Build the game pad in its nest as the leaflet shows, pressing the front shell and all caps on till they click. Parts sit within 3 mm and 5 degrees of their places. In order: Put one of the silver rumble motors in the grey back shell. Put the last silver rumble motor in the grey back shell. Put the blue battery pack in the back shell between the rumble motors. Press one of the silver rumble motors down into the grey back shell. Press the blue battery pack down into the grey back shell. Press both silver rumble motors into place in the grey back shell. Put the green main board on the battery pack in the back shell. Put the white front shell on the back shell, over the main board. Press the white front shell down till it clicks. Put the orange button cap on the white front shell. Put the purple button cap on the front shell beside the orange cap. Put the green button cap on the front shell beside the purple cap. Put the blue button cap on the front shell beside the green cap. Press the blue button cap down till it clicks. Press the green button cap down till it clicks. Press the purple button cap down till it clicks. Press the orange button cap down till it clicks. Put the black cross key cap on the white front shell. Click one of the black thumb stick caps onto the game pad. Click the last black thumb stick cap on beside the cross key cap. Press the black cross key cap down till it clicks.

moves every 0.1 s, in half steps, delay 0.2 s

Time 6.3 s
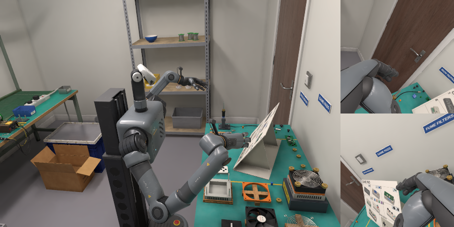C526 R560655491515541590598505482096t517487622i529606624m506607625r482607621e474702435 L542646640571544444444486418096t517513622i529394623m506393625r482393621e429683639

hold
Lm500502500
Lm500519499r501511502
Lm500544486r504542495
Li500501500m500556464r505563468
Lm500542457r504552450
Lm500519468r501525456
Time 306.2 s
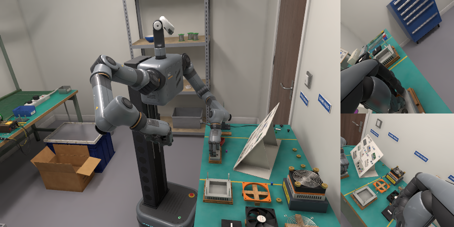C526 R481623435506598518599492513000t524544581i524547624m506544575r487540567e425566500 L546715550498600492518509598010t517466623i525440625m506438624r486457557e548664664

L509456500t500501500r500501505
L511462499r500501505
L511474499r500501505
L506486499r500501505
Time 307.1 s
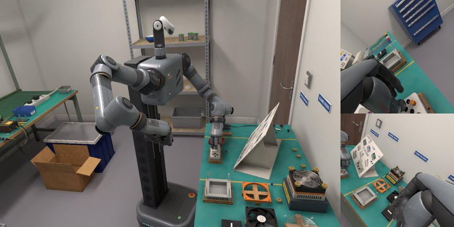C526 R481623435506598518599492513000t524544581i524547624m506544575r487540567e425566500 L549705550498600491518509598013t517468623i525439625m506439624r487460567e551662664

Rt498493527i502522505m500504522
Rt495469541i504542503m500527542
Rt494446533i505549498m500552543
Rt495451516m500556527
Ri502523495m500537507
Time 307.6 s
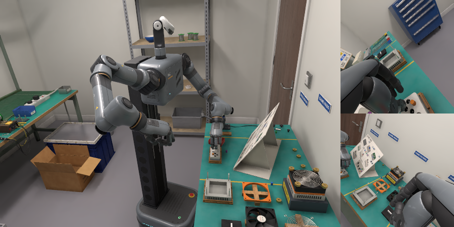C526 R481623435506598518599492513040t519518621i527583629m506567617r487540567e425566500 L549705550498600491518509598013t517468623i525439625m506439624r487460567e551662664

Rt499488498m500518500
Rt500496499
hold
R502502504t500504501i500497501m500497500 L503496501
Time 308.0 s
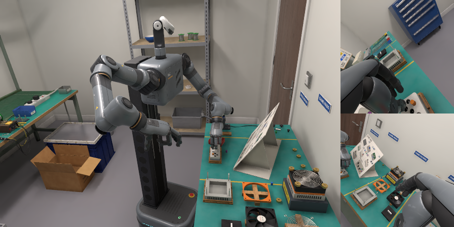C526 R481623435506598518599492513096t516488622i529605624m506605625r487540567e425566500 L549705550498600491518509598013t517468623i525439625m506439624r487460567e551662664

R511512517500496500500t500509502i499491501m500491500 L507480505497496499500
R522522531497492499500t500511502i499489501m500489500e490500508 L517460514495492498500
R535534551497488499500t500512501i499488500m500489500 L534444525491488496500e510484538
R544542567496484497500t500511500i499489500m500489500 L553436535486486492500
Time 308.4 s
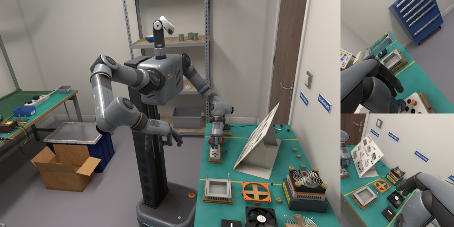C526 R483625437505598519599492515090t517493623i528599625m506600625r487540567e424566501 L550702550499599490516510598013t517468623i525439625m506439624r487460567e551662666

R550550578495480498500t500509500i499489500m500488500 L569436542482484487500
R554552582492478498500t500509500i499489500m500488500 L577440544481482486500
R558550585491478496500t500510500i499489500m500488500 L582444546480484484500
R558548585491478496500t500509500i499489500m500488500 L585448547480486481500
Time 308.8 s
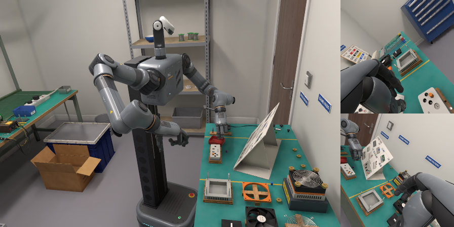C526 R493634452504599515596492527063t517506624i527585625m506586625r487540567e423564504 L562688557508598479506520598013t517468623i525439625m506439624r487460567e551657678

R556546585490478494500t500509500i499488500m500488500 L587452546481486478500e491468558
R556542585488478491500t500509500i499494500m500489500 L588456548481486478500
R557538587486478487500t500510500i499494500m500494500 L587456550484488479500
R557534592484478488500t500500499m500498499 L585456554485488481500
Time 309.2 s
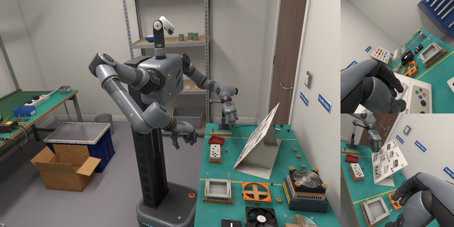C526 R505645470505599509590491544038t517517624i526571625m506571625r487540567e422564504 L581677567524591467500534594013t517468623i525439625m506439624r487460567e549651690

R557530592484478488500t500504499i499494499m500496499r500500498 L580454559487486484500
R559528591486476487500t500504500i500498500m500499500r500500499 L574454564490484490500e486466542
R558528589490476490500t500504500i500498500m500499500 L566452571491482496500
R560528588493478492500t501507499i500498499m500498499r500500498 L557450578495482503500
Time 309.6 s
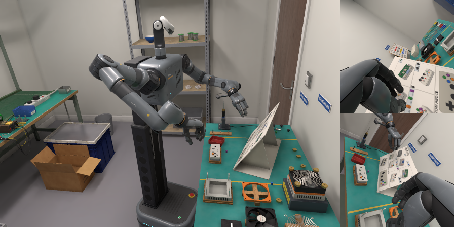C526 R518652488513599499580490559026t517523623i525565625m506566624r487540566e424567501 L599667579538584461496544590013t517468623i525439625m506439624r487460567e546644700

R560530588495478496500t500501500i500501500m500501500r500500501 L543448586497480511500
R560530588499478498500t500501500 L530448591497480520500
R560530588500478500500 L517452593498480526500
R560528588501478502500e570588445 L510454593499480532500
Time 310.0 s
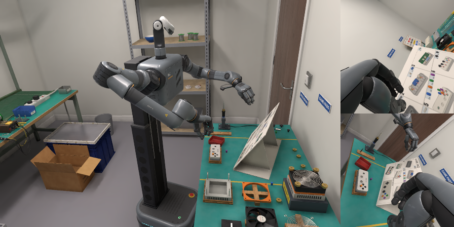C526 R533660510518598497567490574021t517527623i525565625m506566624r487540566e432577490 L611654598539584463479547586013t517468623i525439625m506439624r487460567e541635709

R561528585503476505500e588586452 L510452593499480532500
R561530585504476507500 L515450594498480529500
R562534587502478508500 L525448596495480523500
R561538585502478508500 L533446594493480520500
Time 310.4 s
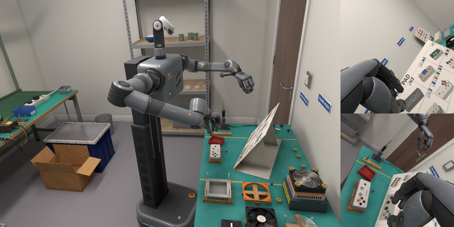C526 R544665526516599502555490583022t517527623i525566625m506566624r487540567e450595480 L612644616526590466460542582013t517468623i525439625m506439624r487460567e533626716

R559546582502480508500 L540442590493480516500e489490509
R554556578502480508500 L545444585494480510500e494494506
R549566571503482505500 L542448573495480503500
R545576564502482504500 L537454559494482501500
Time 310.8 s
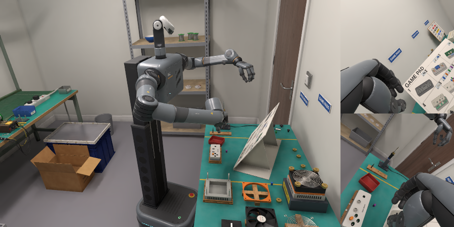C526 R557674545509599506542491590022t517527623i525566625m506566624r487540567e474610480 L619632635520591464444540572013t517468623i525439625m506439624r487460567e530624718

R538586557502484504500 L529466544496488500500
R533592548500488504500 L521478530500492500500
R527600537501490502500 L512490514500496500500
R521602530500492500500
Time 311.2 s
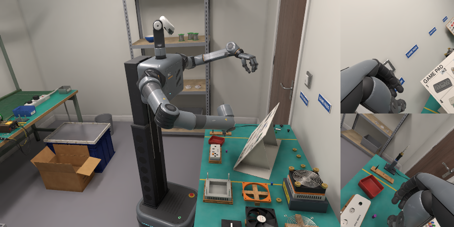C526 R567694559503600508530492595022t517527623i525566625m506566624r487540567e491623488 L627623647523590464436542564013t517468623i525439625m506439624r487460567e530622719

R514594522500494500500
R509582513500496500500
R507560508499498498500
R502540504499498498500 L498500501
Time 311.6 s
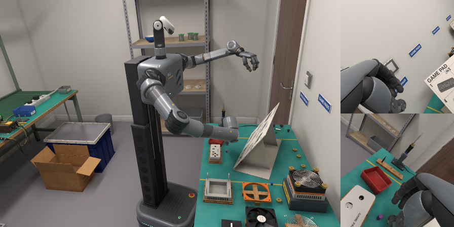C526 R570712564501600508526491596022t517527623i525566625m506566624r487540567e498636497 L628623647523590463435542564013t517468623i525439625m506439624r487460567e530622719

R501520502
hold
hold
hold
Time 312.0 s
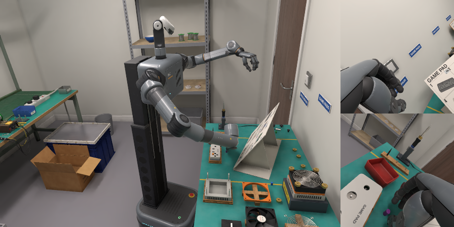C526 R571720565502600508524492597022t517527623i525566625m506566624r487540567e498639500 L628623648523590463435542563013t517468623i525439625m506439624r487460567e530622719

hold
R494512501
R489524504
R489530506
R493526504
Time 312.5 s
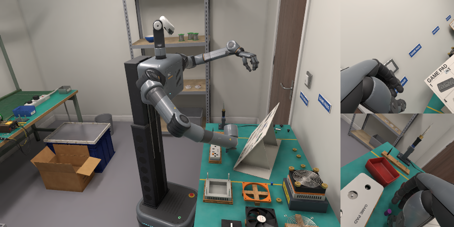C526 R570722565502600508525492597022t517527623i525566625m506566624r487540567e498640500 L628623648523590463435542563013t517468623i525439625m506439624r487460567e530622719

R496520502
R500514500
R499510498
hold
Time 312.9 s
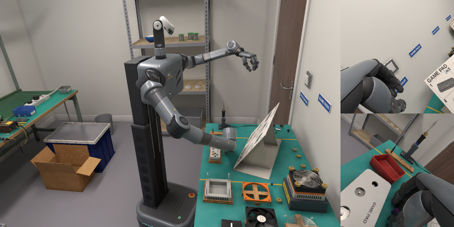C526 R569726566502600508525492597022t518527623i525566625m506566624r487540567e497642502 L627622648523590463435542564013t517468623i525439625m506439624r487460567e530622719

R500510500
Rt499500501
R500510500502500499500t499502500i500497500m500498500
R499504498t499504500i499494500m500495500
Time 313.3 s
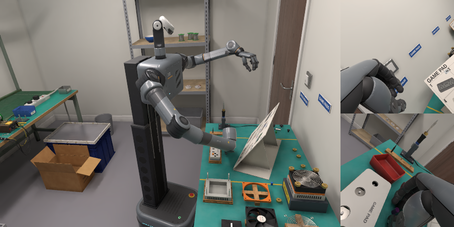C526 R569726566502600508525492597022t518528624i525566625m506566624r487540567e498642502 L627623648523590463435542564013t517468623i525439625m506439624r487460567e530622719

R500498496t499505500
Ri499494500m500495500
Rt500504500i499494500m500495500
Rt500504500i499494500m500495500
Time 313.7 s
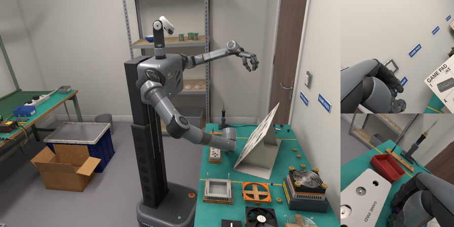C526 R569726565502600508525492597012t517532624i525560625m506561624r487540567e497642501 L628623648523590463435542563013t517468623i525439625m506439624r487460567e530622719

Rt500504500i499493500m500495500
Rt500505500m500495500
Rt500501500m500495500
Rt500503499i500496498m500499499
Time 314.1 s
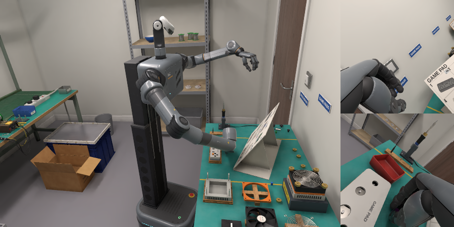C526 R569726565502600508525491597003t517535624i524554626m506556625r487540567e497642501 L627623648523590463435542563013t517468623i525439625m506439624r487460567e530622719

Rt501508497i500495498m500498498r500500498
Rt501512496i500494498m500497498r500500497
Ri500495498m500496498
Rm500495498r500500497
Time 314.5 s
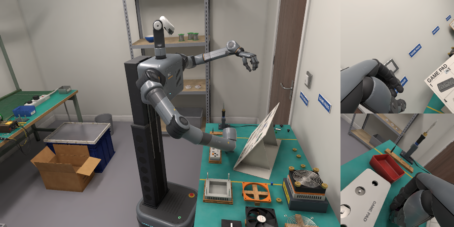C526 R569726565502600508525491597000t517537623i524551625m506556625r487541565e497642501 L627623648523590463435542563013t517468623i525439625m506439624r487460567e530622719

R500496500m500494497r500500497
R500480500
R500462500r500500497
R500458500
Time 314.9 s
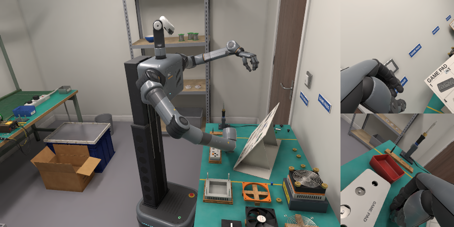C526 R569723565502600508525491597000t516537623i524551624m506555624r487541561e497641500 L628623648523590463435542563013t517468623i525439625m506439624r487460567e530622719

R497466499
R498480501r500501497
hold
hold
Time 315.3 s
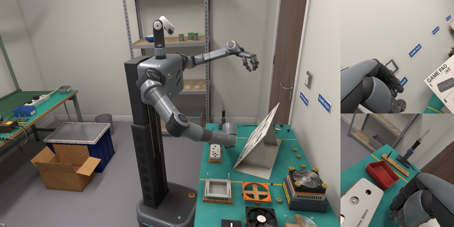C526 R569717565502600508525491597000t516537623i524551624m506555624r487541558e497637497 L627623648523590463435542563013t517468623i525439625m506439624r487460567e530622719

R500500500
R499498498t502510497r500501499
R497484495500494500500
R494468489500486500500
R491460484500478500500
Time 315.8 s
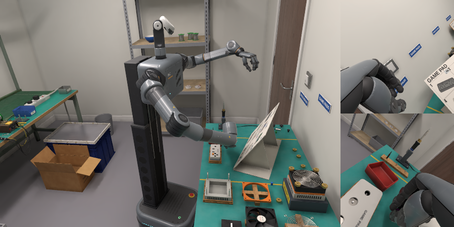C526 R569717565502600508524491597000t517537623i524551624m506555624r487542557e497636497 L628623648523590463435542563013t517468623i525439625m506439624r487460567e530622719

R490464478500472500500
R491472480500466500500
R489482481499464503500
R489486481499464503500
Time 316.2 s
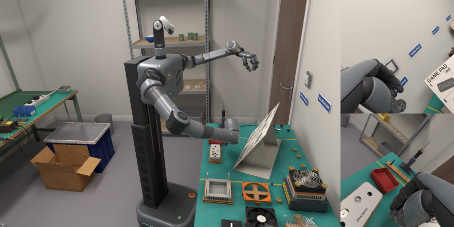C526 R567708561501600509503491600000t517537623i524551624m506555624r486542556e498633495 L627623648523590463435542563013t517468623i525439625m506439624r487460567e530622719

R489488481500464500500
R491490480500464500500
R491492480498464501500
R489494481498464501500
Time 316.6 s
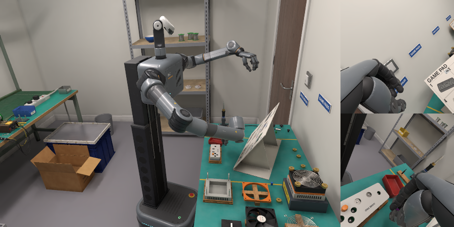C526 R565706558499600509480491598000t517537623i524551624m506555624r486542556e502631497 L628623648523590463435542563013t517468623i525439625m506439624r487460567e530622719

R490496482500466500500
R489504481501468502500
R490510482499472503500
R491516484498480501500
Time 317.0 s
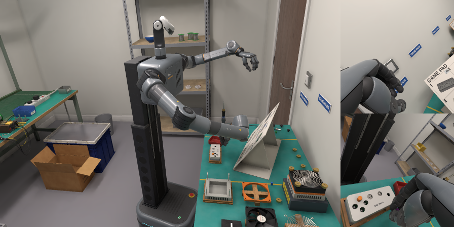C526 R563705554497600508455491589000t517537623i524551624m506555624r486542556e505629499 L628623648523590463435542563013t517468623i525439625m506439624r487460567e530622719

R493520488500488500500
R496514493
hold
hold
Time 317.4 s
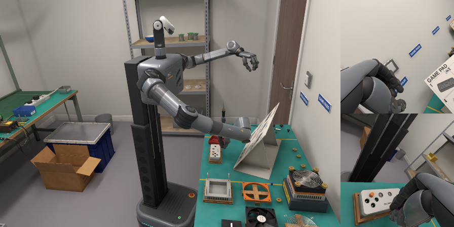C526 R561709551495600508444491582000t517537623i524551624m506555624r486542556e507630501 L628623648523590463435542563013t517468623i525439625m506439624r487460567e530622719

hold
R487504493505500497500
R472506486512500498500
R462508480519500497500
